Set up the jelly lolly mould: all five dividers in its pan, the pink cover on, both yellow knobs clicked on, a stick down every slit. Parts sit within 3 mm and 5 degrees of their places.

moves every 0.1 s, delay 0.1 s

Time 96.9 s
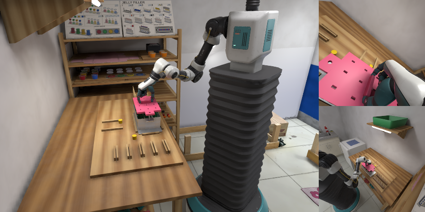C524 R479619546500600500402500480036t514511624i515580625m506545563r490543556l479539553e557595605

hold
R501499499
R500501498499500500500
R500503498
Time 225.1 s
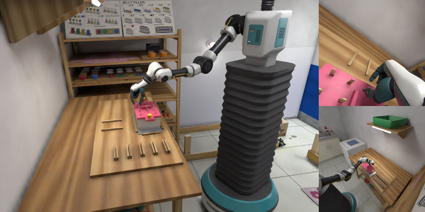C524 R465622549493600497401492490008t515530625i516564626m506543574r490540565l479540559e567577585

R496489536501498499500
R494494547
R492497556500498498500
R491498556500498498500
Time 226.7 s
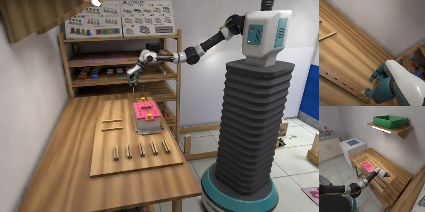C524 R452618625500600500402500480008t515530625i516564626m506543574r490540566l479540560e557571634

R501506505
hold
hold
hold
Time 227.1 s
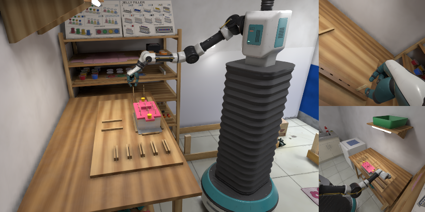C524 R452621629500600500402500481008t515530625i516564626m506543574r490540566l479540560e556570635

R502504499t500505500i500494500
R502511498
R502517498t500505500i501494500
R502515498t500505500i501494500
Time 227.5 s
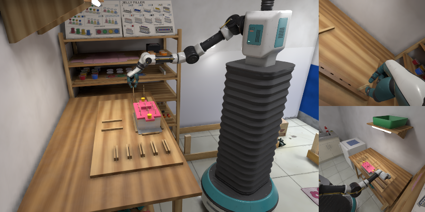C524 R452624628500600500402500481002t515534625i516559626m506543574r490540566l479540560e556570634

R502510499t500505500i501494500
Rt500505500i501494500
R502498500t499505500
Rt500502499i500496499
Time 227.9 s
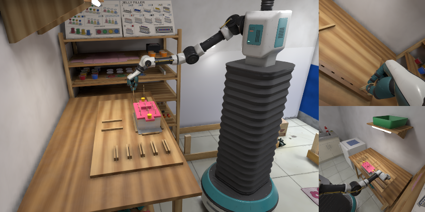C524 R452628628500600500402500481000t515539625i517554626m506543574r490540566l479540560e555570631

Rt501507497i501493497m500500498r500500498l500500499
R502496500t501510496i501491497m500500497r500500497l500500497
R502490499m500500497
R502481499i501491497m500500497r500500497
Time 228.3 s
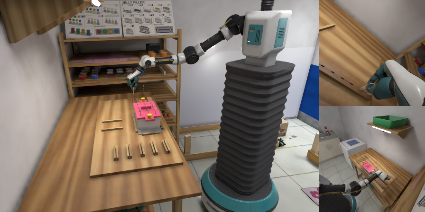C524 R452628628500600500402500481000t515540624i517552626m506543572r490540564l479540558e556570631

R503470499m500500497r500500497l501501498
R504462497m500500497l501501498
R510461486m500500497r500500497l501501498
R517466473m500500497l500500498
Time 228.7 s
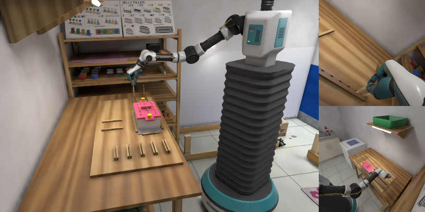C524 R452619628499600500402499481000t515539624i517552626m506543569r490540561l479540555e557570636

R523472460m500500497r500501497l500500498
R527477453
R529481449500500499500t502509497m500500497r500501498l500501498
R529482448
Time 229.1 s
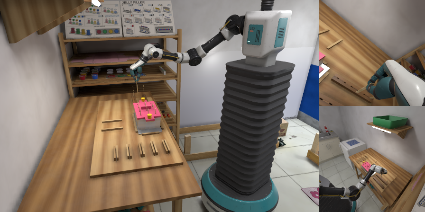C524 R459608614499600500402499481000t515539624i517552626m506543566r490541558l479541553e561575637

R529481448
R529481448m500501499r499501499l500501499
R529483448499501500500
R530487448499503501500
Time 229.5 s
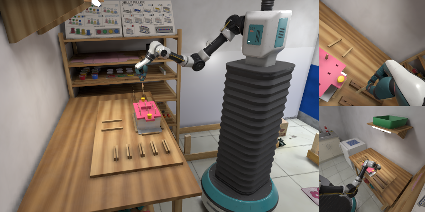C524 R472600592499600500402499481000t515540624i517552626m506544563r490542557l478542551e565581627

R529492449498506503500
R527496454498508504500
R522499464497507503500
R517502474498505502500
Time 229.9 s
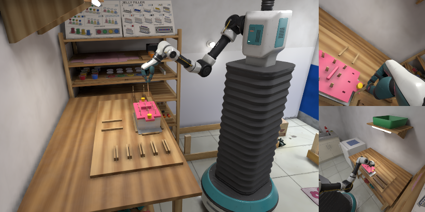C524 R482598573495600497401495489000t515540624i517552626m506544563r490542556l478542551e572588609

R510507485499503501500
R506511490
R503508495
hold
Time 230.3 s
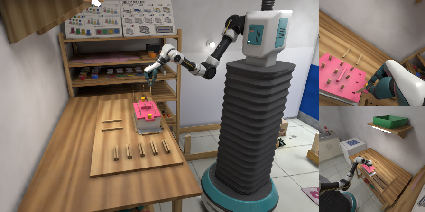C524 R485601567494600496400494493000t515540624i517552626m506544563r490542556l478542551e577590601

hold
hold
Rm500501500r500501499l501499501
R502498500
hold
hold
R502498500500500501500
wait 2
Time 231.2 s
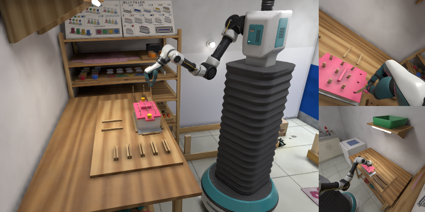C524 R486602567494600496400494493000t515540624i517552626m506545563r490543556l479541552e578591601

R501498499
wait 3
R502501499500500502500
R502504498500499503500
R502507498
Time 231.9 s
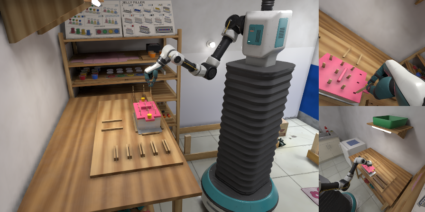C524 R486602567493600496401492493000t515540624i517552626m506545563r490543556l479541552e579591601

R502508499
R501509500
R501511500
R501514500
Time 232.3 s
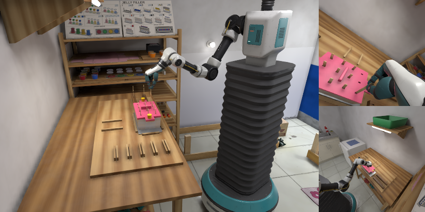C524 R486606566491600496401491492000t515540624i517552626m506545563r490543556l479541552e581592601

R502520500
R501527500
R501533500
R501531500499500501500
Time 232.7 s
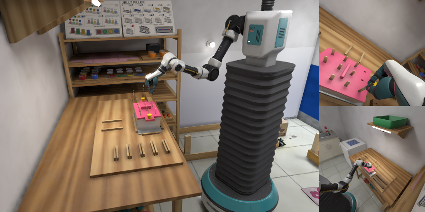C524 R486614566491600496401491492000t515540624i517552626m506545563r490543556l479541552e583594602

R502527500
R502517500
R501510499
R501503499
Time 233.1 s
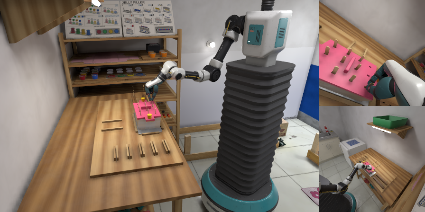C524 R486625566491599495401490492000t515540624i517552626m506545563r490543556l479541552e586595604

hold
hold
Rt501507498i501493498
Rt500502499i500498499
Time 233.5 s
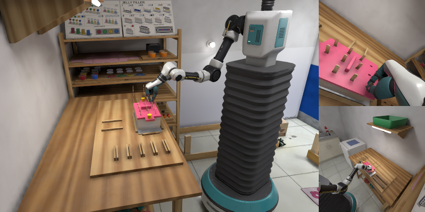C524 R485626566490599495401490492000t515540624i517552626m506545563r490543556l479541552e586595604

Rt500499500i500501500
Rt500497500i500503500
Rt500495500i499505500
Rt500489500i498512499m500498503r500498504l500500502
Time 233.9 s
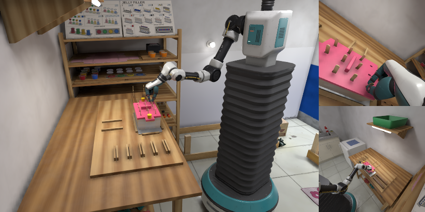C524 R485626566490599495401490492000t515538624i516553626m506545563r490543556l479541552e586596604

Rt500493500i498510500m500499504r500499503l500500503
Rt500496500i499506500m500500506r500498507l500499504
Rm500500504l501498505
Rt500501500m500498505r500500504l501498503
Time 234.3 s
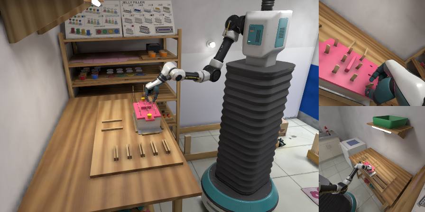C524 R485626566490599495401490492009t515530624i515564626m506544567r490541560l478541555e586596604

Rm500498504r500500502l501499503
Rm500499504r500500502
hold
R499497500l500500501
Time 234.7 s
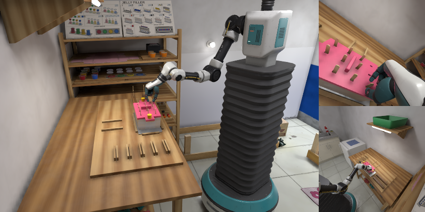C524 R485626566490599495401490492007t515530624i515564626m506542572r490540565l479539559e586596604

R498495500m500501501r500500501
R496493499
R496492499
R497487499
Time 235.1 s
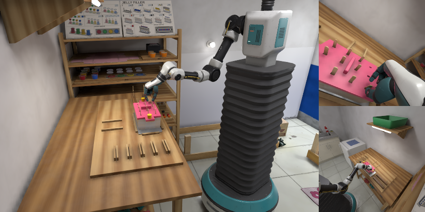C524 R484625566490599495401490492008t515530624i515564626m506543574r490540566l479539560e585595604

R499482502
R499480512501499500500
R497483525501499499500
R494490542501498498500
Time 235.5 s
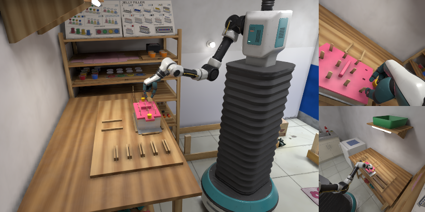C524 R483619569490599496401490491008t515530624i515563626m506543574r490540566l479539560e583594604

R491495554501498498500
R490498561501497498500
R490498561501497498500
R491498561501497498500
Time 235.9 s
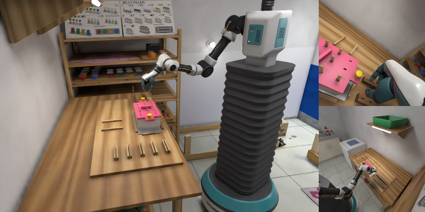C524 R480618587493600497401493489008t515530624i515563626m506543574r490540566l479539560e578592623

R491497560501498498500
R490497560501498498500
R490498561501498498500
R490498560501497498500
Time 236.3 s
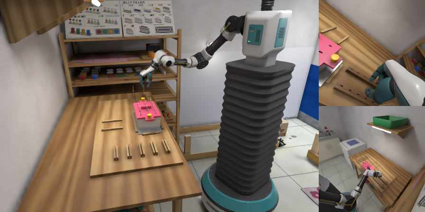C524 R475618614496600498401496485008t515530624i515563626m506543574r490540566l479539560e575583647

R490498559502497498500
R491498552502497498500
R493501542
R496505528
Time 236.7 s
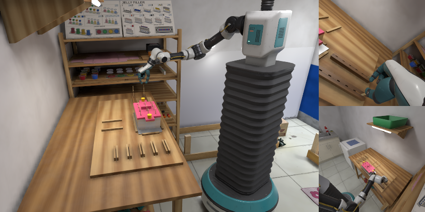C524 R471618634499600500402499481008t515530624i515563626m506543574r490540566l479539560e573570663

R499509516
R500507506
hold
hold
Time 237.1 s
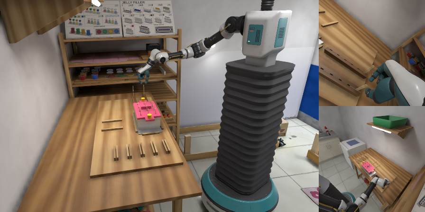C524 R470621642500600500402500481008t515530624i515563626m506543574r490540566l479539560e573567665

hold
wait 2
R502505499t501505500i501495500
R501512499
R501517498t500505500i501494500
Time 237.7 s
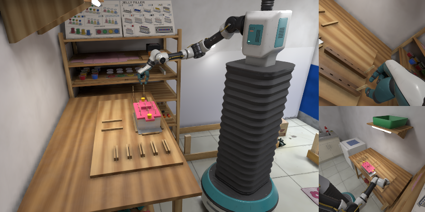C524 R470622642500600500402499481004t515533624i516561626m506543574r490540566l479539560e573568665

R501515498t500504500i501494500
R501509498t499504500i500495500
R501503499500500500500t500504500i501494500
Rt500504500i500495499
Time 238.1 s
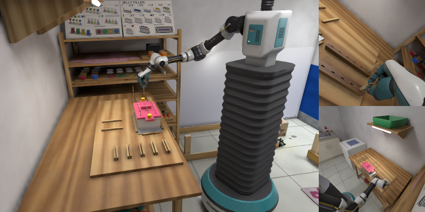C524 R470628641500600500402500481000t515538624i516555626m506543574r490540566l479539560e573572661

Rt500505500
Rt500503499i500496499
R501497500t501507497i501492497m500500498r500500498l500500498
R501491500t501508496i502489496m500500497r500500497l501500497
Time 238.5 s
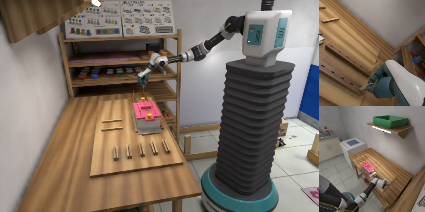C524 R470628641500600500402500481000t515539625i516553626m506543574r490540566l479539560e573572661

R501483499t501510497m500500497
R502471499m500500497r500500497l501501497
R502464496m500500497r500500497
R502462486t501509497m500500497l500500498
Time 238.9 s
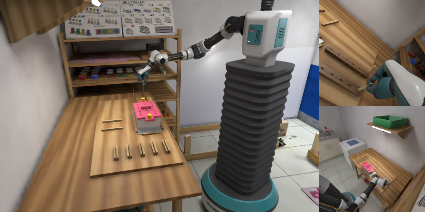C524 R470621641499600500402499481000t515540625i517552625m506543570r490540562l479540556e573569664

R503467473m500500497r500500497l500500498
R504474458
R504480448m500500497r500501497l500501498
R504483443
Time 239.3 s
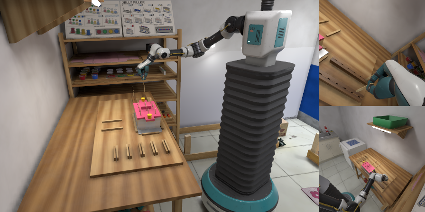C524 R471610630499600500402499481000t515540624i517552625m506543567r490540559l479540554e571566664

R504483442m500500497r500501498l500501498
R505484442
R505484443
R505484443i501491497m500501499r499501499l500501499
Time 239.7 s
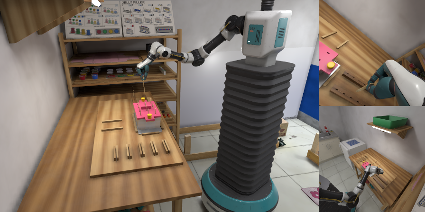C524 R472604608500600500402500481000t515540624i517552625m506543564r490541557l478541552e568578646

R505484444
R506487442500502501500
R506490443499504502500
R506494446498506503500
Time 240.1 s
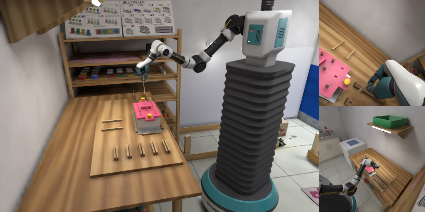C524 R473599589499600500402499482000t515540624i516552626m506544563r490542556l478542551e566583622

R505496453497507504500
R505500463498507504500
R504502474498506503500
R503507484
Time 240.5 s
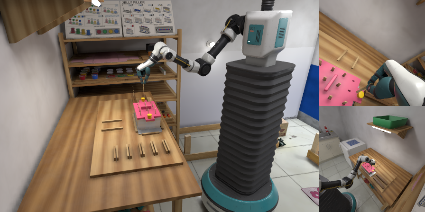C524 R475598568494600497401494491000t515540624i516552626m506544563r490542556l478542551e569584602

R502509490
R502507495
hold
hold
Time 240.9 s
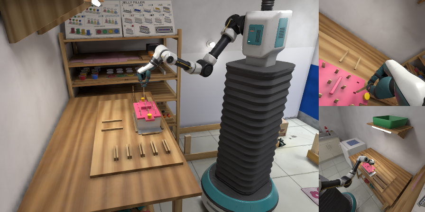C524 R475602565494600496400493493000t515540624i516552626m506544563r490542556l478542551e571585598

hold
Rt502510497m500501500r500501499l501499501
R501499500
hold
hold
Rt502509497
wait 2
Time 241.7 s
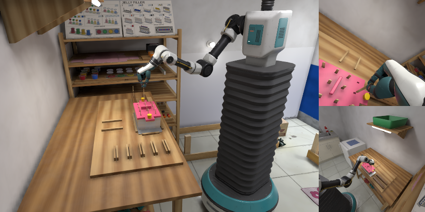C524 R475602565494600496400493493000t515540624i516552626m506545563r490543556l478541552e571585598

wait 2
R502501499500497501500
R502504499499495501500
R502507499
R502507500500498500500
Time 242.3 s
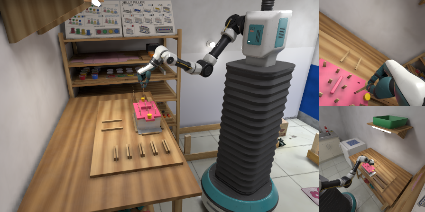C524 R475603564493600496401493490000t515540624i516552626m506545563r490543556l478541552e571586599

R502509499
R502510499
R501515499
R501520500
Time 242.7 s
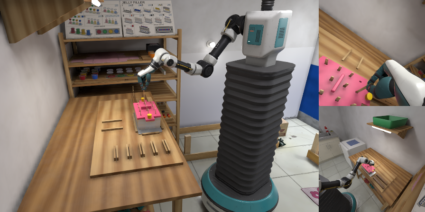C524 R475607564494600495401493488000t515540624i516552626m506545563r490543556l478541552e572587599

R501527500
R502532500
R502531500
R501526500
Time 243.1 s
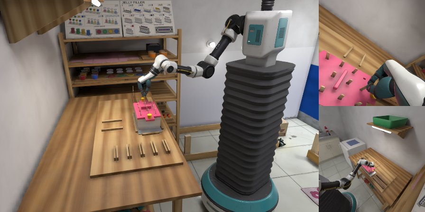C524 R475617564494600495401493488000t515540624i516552626m506545563r490543556l478541552e575588600

R501517500
R501510500
hold
R501500499
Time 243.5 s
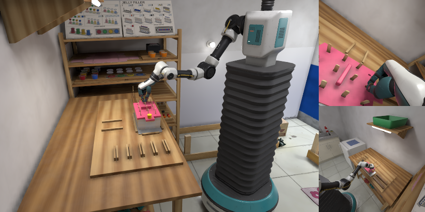C524 R475626564494600495401493488000t515540624i516552626m506545563r490543556l478541552e576589600

hold
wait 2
Rt501505499i501495499
R502498500t501500500i500499500
Rt500498500i500502500
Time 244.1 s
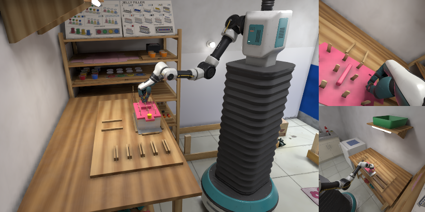C524 R475626564493600495401493488000t515540625i516553626m506545563r490543556l478541552e576589600

Rt500496500i499504500
Rt500490499i498514500m500499503r500499502l500500502
Rt500490500i498512500m500497504r501497503l500499504
Rt500494500i499507499m500499504r500498506l500499503
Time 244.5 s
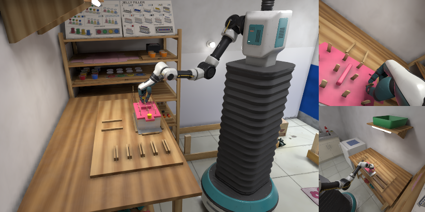C524 R475626564494600495401493488004t515533624i515560626m506545564r490542557l478541553e576589600

Rt500499500i500500499m500498505r500499504l501498503
Rm500500507r500500503l501499503
Ri500499500r500500502l501499504
R500497500r500500502l500500502
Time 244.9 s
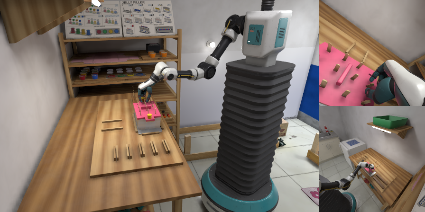C524 R475626564493600495401493488008t515530624i515564625m507542571r490540562l479539557e576589600

R498496500r500500502l500500502
R497494499m500501501r500500502
R496493499r500500502
R497489500r500500502
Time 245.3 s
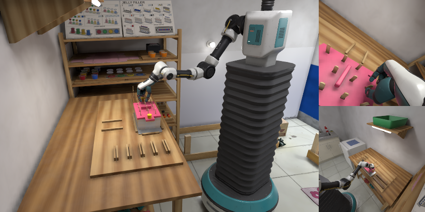C524 R474625564494600495401493488008t515530624i515563625m507543574r490540565l478539559e575589600

R499484500
R499480506
R496481517
R491486533501499500500
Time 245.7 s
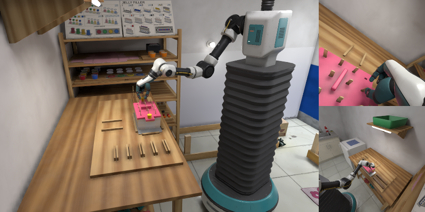C524 R473621565493600495401493488008t515530624i515563625m507544574r490540566l478539560e574588600

R486493547502498499500
R483496556503498499500
R483498559503498498500
R483498560503498499500
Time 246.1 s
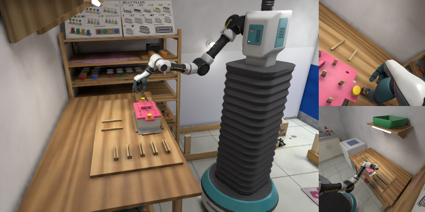C524 R467618584495600498401494486008t515530624i515563625m507544574r490540566l478539560e569586612

R483498559503498499500
R483498559503499499500
R482497559503499499500
R482497559503498499500
